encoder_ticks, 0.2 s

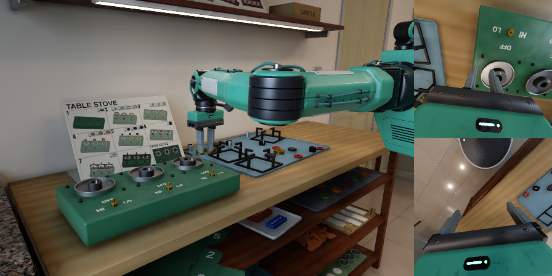R joints 116 53 -80 135 -57 100 -78, 341 -197 295, 0 0 -100, 28 96 -1, 110. L joints 89 109 -88 112 90 -91 22, 334 639 117, 0 1 -100, -32 95 1, 28. Torso joints 572. Base. Camera -522 961 381, 91 -35 -24, -36 -93 0
3367,2655,1133,3587,1399,3182,1166,110,3063,3283,1045,3318,3071,1013,2295,28,572,0,0,2048

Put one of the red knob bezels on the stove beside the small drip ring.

3367,2655,1133,3587,1399,3181,1166,110,3047,3252,1046,3393,3075,1028,2401,50,572,0,0,2048
